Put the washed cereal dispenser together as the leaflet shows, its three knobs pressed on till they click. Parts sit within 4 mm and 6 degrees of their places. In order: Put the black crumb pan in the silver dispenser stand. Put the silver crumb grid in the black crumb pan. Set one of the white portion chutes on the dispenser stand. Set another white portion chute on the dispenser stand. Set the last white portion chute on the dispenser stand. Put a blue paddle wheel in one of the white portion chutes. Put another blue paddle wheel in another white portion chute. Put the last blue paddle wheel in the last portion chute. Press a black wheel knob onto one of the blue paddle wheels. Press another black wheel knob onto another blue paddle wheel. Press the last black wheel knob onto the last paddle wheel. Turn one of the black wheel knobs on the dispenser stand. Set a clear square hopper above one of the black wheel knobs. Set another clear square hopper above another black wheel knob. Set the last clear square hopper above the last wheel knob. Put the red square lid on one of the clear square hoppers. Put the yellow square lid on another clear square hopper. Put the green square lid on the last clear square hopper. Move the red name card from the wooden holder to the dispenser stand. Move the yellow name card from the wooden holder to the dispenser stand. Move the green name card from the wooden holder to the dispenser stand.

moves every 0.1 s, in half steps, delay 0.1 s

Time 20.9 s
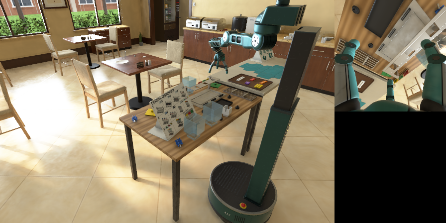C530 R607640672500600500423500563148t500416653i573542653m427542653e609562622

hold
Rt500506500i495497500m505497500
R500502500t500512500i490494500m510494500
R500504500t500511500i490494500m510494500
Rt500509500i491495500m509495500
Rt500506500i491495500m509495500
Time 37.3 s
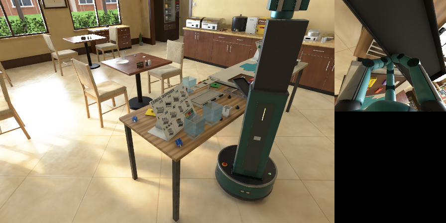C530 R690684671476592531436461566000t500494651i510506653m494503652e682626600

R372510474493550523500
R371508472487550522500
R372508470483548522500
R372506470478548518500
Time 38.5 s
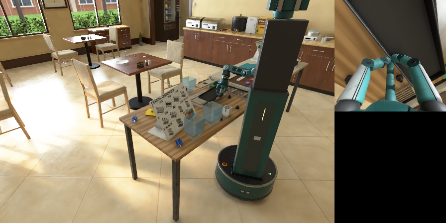C530 R611693659486598516529488595000t500494651i510506653m494503652e670624619

R449532554
R461526544
R474516530
R485506514501502502500
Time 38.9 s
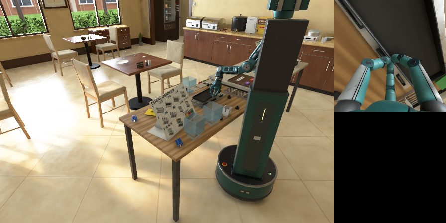C530 R601700669485598516530489595000t500494651i510506653m494503652e656617633

R493500504
hold
hold
hold
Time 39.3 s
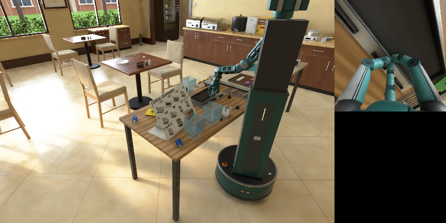C530 R599701671485598516531489595000t500494651i510506653m494503652e654615635

hold
R502500499503502501500
R502502499505506501500
R502504499505508501500
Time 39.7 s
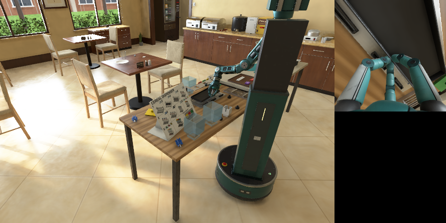C530 R599702671485597517531489594000t500494651i510506653m494503652e654616635

R500504500503506501500
R500508500501504502500
R500510500
R502510499
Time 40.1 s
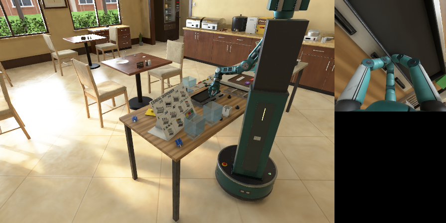C530 R599703671485597519536487593000t500494651i510506653m494503652e655616634

R500510500
R500510500
R500510500
R498510501502500499500
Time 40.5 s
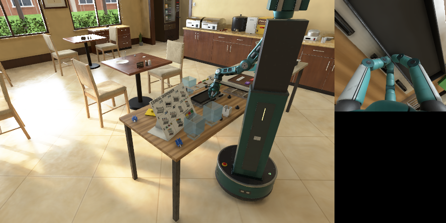C530 R599706671485597519536487593000t500494651i510506653m494503652e654616635

R500510500
R500498500501500502500
hold
hold
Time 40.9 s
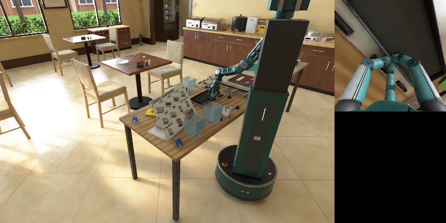C530 R599706671485597520536486592000t500494651i510506653m494503652e653615635

hold
hold
hold
R502500499500500500500
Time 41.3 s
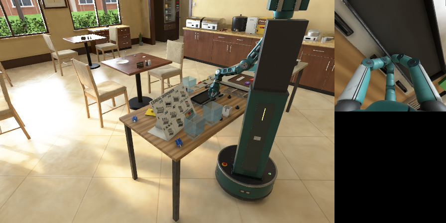C530 R599706671485597520536487592000t500494651i510506653m494503652e654616635

R502500496499500498500
R501500497495500496500
R498498501491500493500
hold
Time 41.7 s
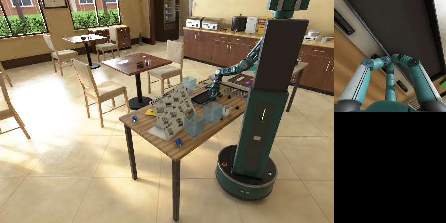C530 R599707671487598518536488593000t500494651i510506653m494503652e653615636

R500498500499500498500
hold
R500498500
hold
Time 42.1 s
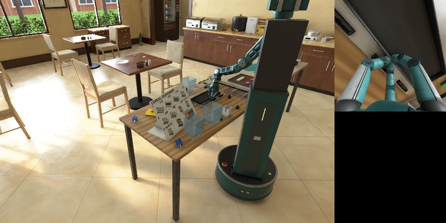C530 R599706671489598515535489593000t500494651i510506653m494503652e650613638

hold
R500500500500500500500
Rt500513491i478487483m519489484
Rt500499498i493496494m503498495
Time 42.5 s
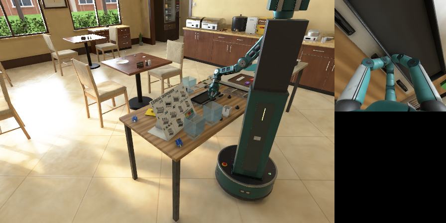C530 R599706671490598515535489593000t500494651i510506653m494503652e650613638

Rt500489501i505503499m491505500
Rt500488502i506504500m490506501
Rt500489503i506504501
Rt500495501i504502501
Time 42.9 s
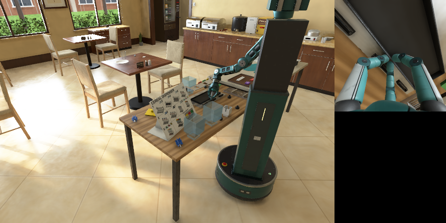C530 R599706671489598515535489593012t500485652i513508651m488507651e650613638

Rt500499500i501500500
Rm500500501
Rt500501500
R502498499
R504486495
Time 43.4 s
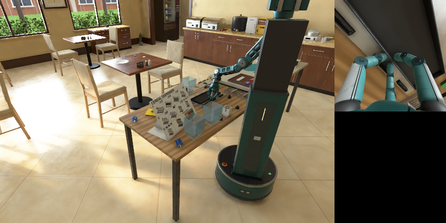C530 R599706671489598515535489593021t500481652i516509652m484509653e650613638

R508470493
R514454489501496497500
R523448488502492496500
R544458492505478492500
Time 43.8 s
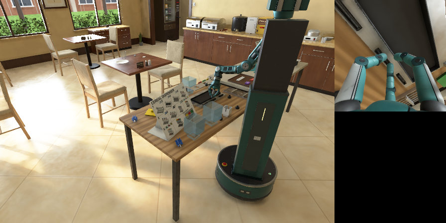C530 R601698669490598516533488594020t500482653i516509652m484509653e655617633

R566472500508462486500
R577488512510450482500
R581500519511444479500
R578508528511440479500
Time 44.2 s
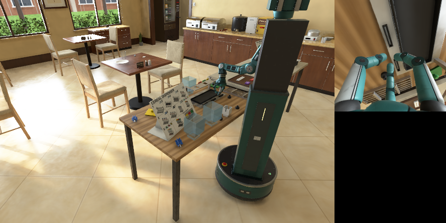C530 R616693670494598520502480598020t500482653i516509652m484509653e662621628

R572512534509438480500
R567514541509438480500
R562512549508438481500
R560504557505438481500
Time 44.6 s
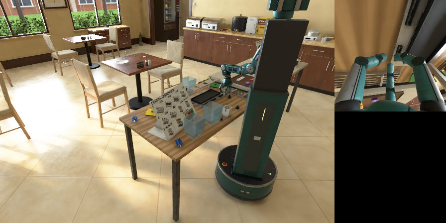C530 R632696678497597525456476586020t500482653i516509652m484509653e665621628

R561496559503440477500
R571486548499442471500
R582478535494444466500
R589484516490450464500
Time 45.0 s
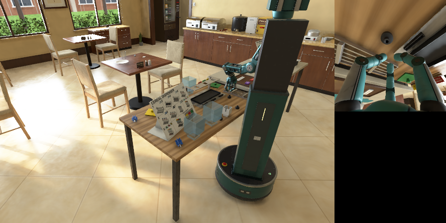C530 R647694689503597524419488558020t500482653i516509652m484509653e665620631

R591498504489458462500
R572520496491470470500
R548536494495480480500
R524540497497490488500
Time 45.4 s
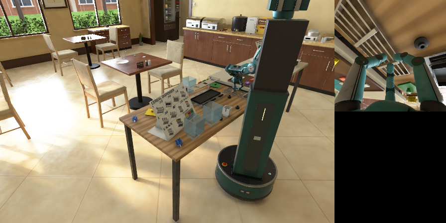C530 R664695689519596520406511534020t500482653i516509652m484509653e668621630

R507534500
R500520500
R500510500
hold
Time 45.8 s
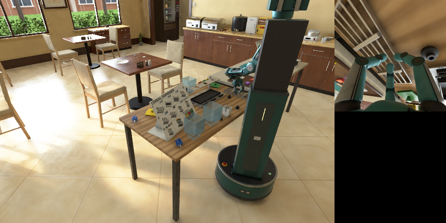C530 R666702689522596520406515531020t500482653i516509652m484509653e667620632

hold
hold
R499512498
R499526498
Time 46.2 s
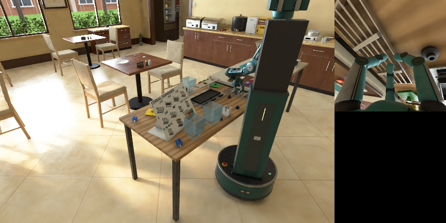C530 R666702689522596520406515531020t500482653i516509652m484509653e667620632

R499532498
R500530500
R500518500
hold
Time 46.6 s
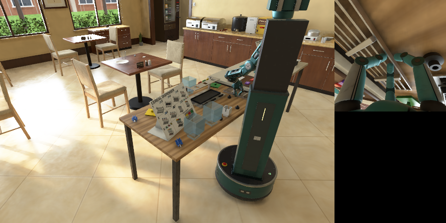C530 R666709689522596520406515531020t500482652i516509652m484509653e664618636

R500500500
hold
Rt500503500i499499501m503498500
R500502500t500505500i497498501m505497500
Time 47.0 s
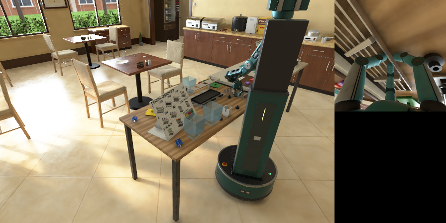C530 R666709689522596520406515531020t500482652i516509652m484509653e664618637

Rt500505500i496498500
R500504500t500505500i496498500m506497499
Rt500506500i496497500m506497499
Rt500506499i496498500m506497499
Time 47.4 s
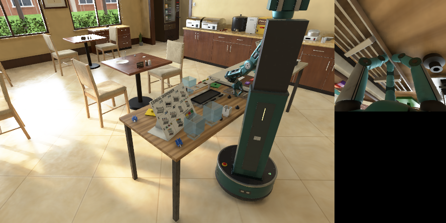C530 R666709689522596520406515531009t500487653i511506652m489506653e664618637

Rt500507499i501501500m506497499
Rt500506497i495497497m507496496
Rt500514492i483490490m517490488
Rt500521486i473485481m526485479
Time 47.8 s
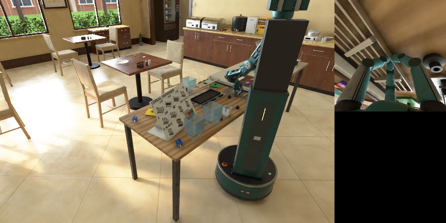C530 R666709689522596520406515531003t500492653i511506652m493504653e664618637

Rt500523484i470483477m528484475
R500500500t500517489i477487484m522488483
Rt500515491i479488486m519489485
R500496500
R500482500
R497466499500498500500t500516490i477487485m521488484
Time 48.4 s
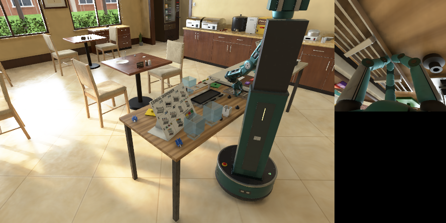C530 R666709689521596520406515531001t500493652i510506652m494503652e664618637

R490450495500490500500t500515491i478488486m520489485
R477440486497478499500
R454446474495460499500t500516490i477487485m521488484
R433460466490446499500t500519488i474485482m524486481
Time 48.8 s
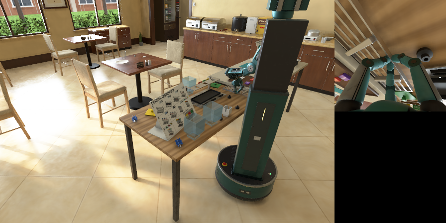C530 R663699688519596520404515523001t500493652i510506652m494503652e668622629

R422472463490438499500t500521486i472484479m526485478
R416480462492436498500t500522485i471483477m527484476
R415482456493434500500m527484477
R416480453492434502500i471483478
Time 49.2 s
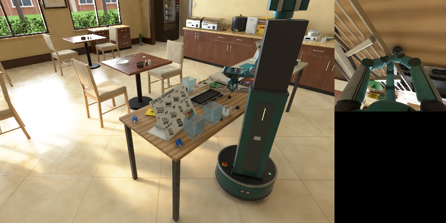C530 R646693680511598519404516477000t500493651i510506652m494503651e668624619

R421478447492434502500
R424476443493434504500
R430478442496436505500
R434482444497436507500
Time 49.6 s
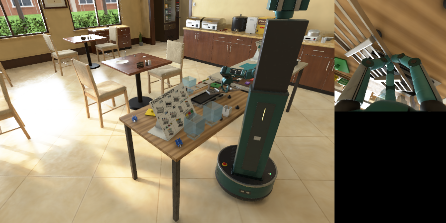C530 R628688668501599516427512432000t500493651i510506651m494503651e670625613

R436492457499440505500
R438502474500450507500
R440514506501468506500
R441524533500484504500
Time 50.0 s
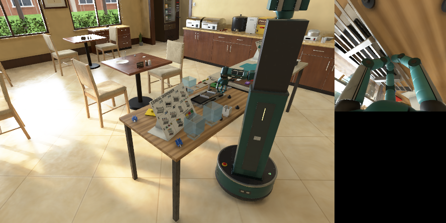C530 R613687659491599513463509407000t500493651i510506651m494503651e672625609

R442530551499494503500
R445530556
R458524546
R472514531
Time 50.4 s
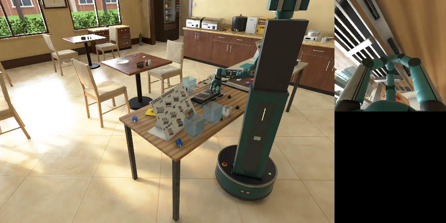C530 R601693668489599511471508405000t500493651i510506651m494503651e659622616

R486506515
R494500506
R501498502
hold
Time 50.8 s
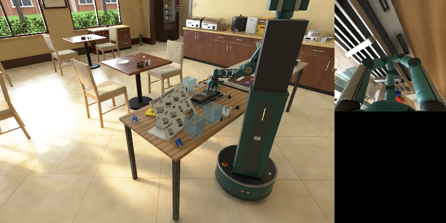C530 R597696673489599511470508405000t500493651i510506651m494503651e653620620

hold
hold
R500500500504500502500
R499502503505500504500
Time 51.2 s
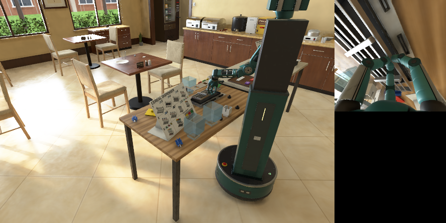C530 R597696673489599512470508405000t500493651i510506651m494503651e654620620

R498506504503498505500
R499508503
R503510501
R500510500
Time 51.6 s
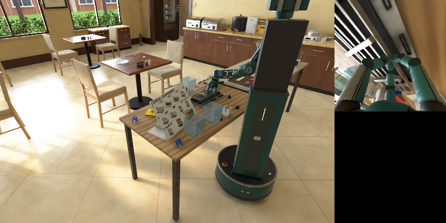C530 R596697674486598513471509405000t500493651i510506651m494503651e654620620

R500508500
R500508500
R500508500
R500508500
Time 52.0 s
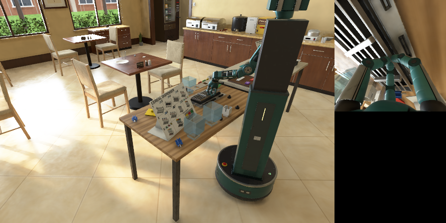C530 R596700674486598513471509405000t500493651i510506651m494503651e653619621

R500508500
R500510500
R500510500
R500506500
